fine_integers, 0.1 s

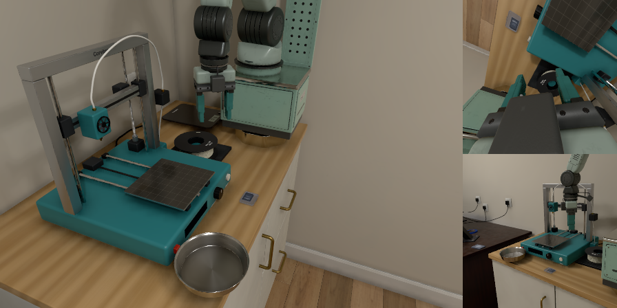R 329 -38 209, -1 0 -100, 61 -79 0, 61. Camera 1026 289 558, -79 -32 -52, -38 92 2
32928,-3793,20940,-29732,-10121,89,6100

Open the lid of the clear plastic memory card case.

34450,348,17240,-28329,-13694,-22,6100
